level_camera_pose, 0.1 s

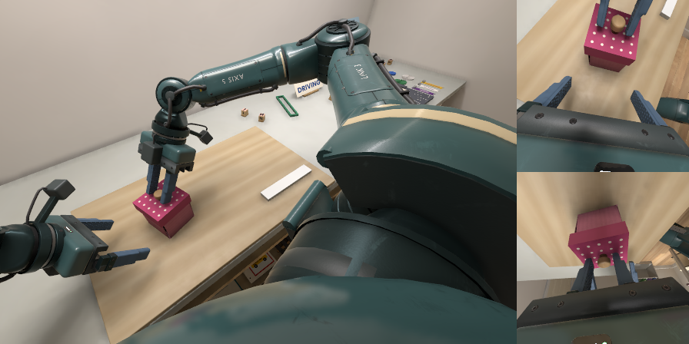R -213 375 317, -30 86 -41, 83 2 -56, 35. L -268 410 228, 35 78 52, 84 -1 -54, 108. Base. Head -54 45. Camera 482, 0 70 71, 100 0 0
R447594329470586459583502444035 L433602307535578552584499446108 B500500500 E500500

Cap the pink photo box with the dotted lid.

R447594329470586459583502444039
